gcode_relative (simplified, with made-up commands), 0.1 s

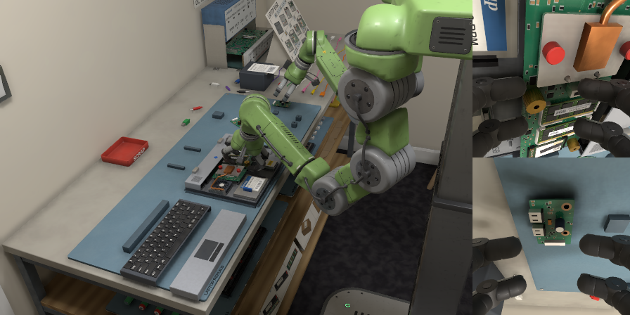R 508 -465 907, 50 -5 -86, 0 100 -6, 43, tips 18 -30 130, 18 29 131, -18 29 131, -18 -29 130. L 486 -29 886, 31 -28 -91, 95 12 29, 38, tips 18 27 131, 18 -27 131, -18 -27 131, -18 27 130. Base. Camera -37 1088 1726, 36 -75 -55, -91 -40 -6

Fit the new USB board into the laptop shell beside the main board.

T1 G91 G1 X2.9 Y0.1 Z-3.0 A0.2 B-0.1 C0.2 S43.1
T2 G91 G1 X0.0 Y0.0 Z0.0 A0.0 B0.0 C0.0 S23.4
